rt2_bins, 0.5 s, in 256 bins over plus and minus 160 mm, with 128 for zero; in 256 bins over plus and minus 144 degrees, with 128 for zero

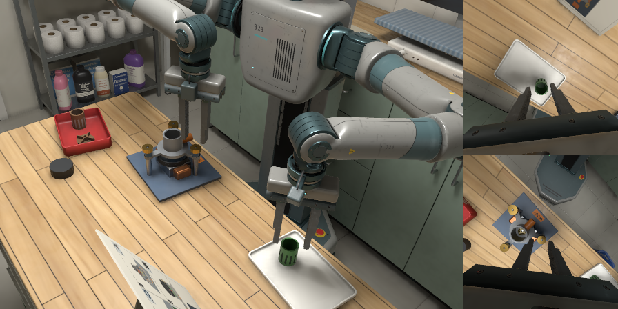R 534 57 137, 0 0 -100, -37 93 0, 38. L 602 393 76, -1 0 -100, 46 -89 0, 52. Camera 1188 658 777, -63 -47 -62, -63 78 5

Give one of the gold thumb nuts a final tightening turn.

0 127 128 127 128 128 128 180 128 128 128 128 128 128 152
